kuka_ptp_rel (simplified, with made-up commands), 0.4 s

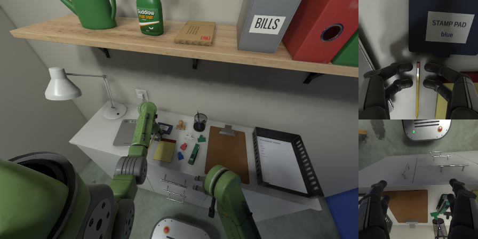R joints -40 -54 68 109 106 150 65, 305 -71 110, 23 -5 -97, 4 100 -4, 126, tips 18 -74 147, 18 74 147, -18 74 147, -18 -74 147. L joints 13 6 49 45 43 -123 119, 550 310 -2, 0 0 -100, 0 -100 0, 20, tips 18 18 130, 18 -18 130, -18 -18 130, -18 18 130. Torso joints 686. Camera 108 21 732, 65 17 -74, 26 -97 0

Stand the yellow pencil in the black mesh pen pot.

L: GRIP(7.7)
L: SET_thumb({thumb_x 0.0, thumb_y -5.6, thumb_z 0.0})
L: SET_index({index_x 0.0, index_y 7.2, index_z 0.1})
L: SET_middle({middle_x 0.0, middle_y 7.2, middle_z 0.1})
L: SET_ring({ring_x 0.0, ring_y -7.3, ring_z 0.1})
